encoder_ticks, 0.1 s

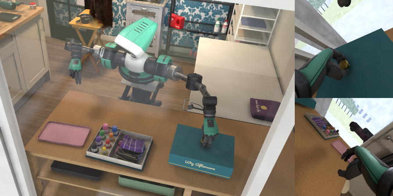R joints 151 84 -99 125 98 -65 18, 507 -234 980, 19 10 -98, 87 45 21, 37, tips 15 21 125, 24 73 125, 7 73 125, -10 40 66, -21 39 60. L joints 132 58 -96 39 85 -69 5, 667 620 937, 0 0 -100, -91 -42 0, 15, tips 15 -32 124, 25 -64 125, 4 -60 125, -10 -42 56, -22 -42 51. Torso joints 88. Base. Camera 1807 655 1993, -77 -25 -59, -36 93 7
3770,3004,918,3476,3160,1304,2256,37,15,21,125,24,73,125,7,73,125,-10,40,66,-21,39,60,3552,2708,951,2491,3011,1262,2107,15,15,-32,124,25,-64,125,4,-60,125,-10,-42,56,-22,-42,51,88,0,0,2048

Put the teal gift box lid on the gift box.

3770,3005,918,3476,3160,1305,2255,37,15,21,124,23,72,125,6,73,125,-10,40,66,-21,39,59,3556,2704,953,2487,3009,1258,2107,0,19,-65,109,21,-44,118,5,-44,116,-10,-42,56,-21,-42,51,88,0,0,2048
